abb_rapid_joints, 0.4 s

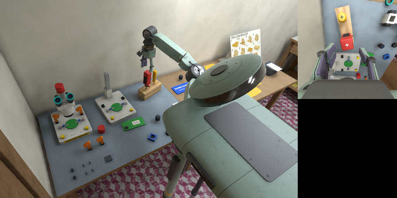R joints 50 111 -74 72 -73 110 -67, 778 -102 266, 0 0 -100, -99 -10 0, 66. Torso joints 620. Base. Camera -162 492 1036, 60 -40 -69, -50 -86 6
MoveAbsJ [49.6,111.2,-74.5,72.0,-73.4,110.1,-67.4], vmax, fine, tool0;
g_MoveTo 66.1;
Set_torso [619.8];
Set_base [0.0,0.0,0.0];

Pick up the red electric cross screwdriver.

MoveAbsJ [50.9,108.1,-74.7,75.5,-75.1,108.2,-76.2], vmax, fine, tool0;
Set_base [0.1,0.0,0.0];
